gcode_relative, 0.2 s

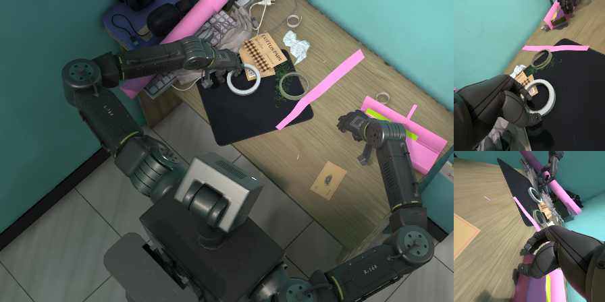R 575 19 792, 19 3 -98, 0 100 3, 28, tips 13 19 104, 20 59 105, 5 59 105, -8 34 56, -17 33 50. L 461 380 810, 0 0 -100, -94 34 -1, 18, tips 13 -18 105, 12 -60 105, 5 -37 62, -8 -34 55, -18 -33 50. Camera -138 -296 2359, 25 31 -92, 71 -70 -4

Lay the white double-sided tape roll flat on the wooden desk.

T1 G91 G1 X-26.6 Y-11.0 Z0.2 A-0.9 B3.9 C0.9 S28.0
T2 G91 G1 X0.0 Y0.0 Z0.0 A0.0 B0.0 C0.0 S18.0
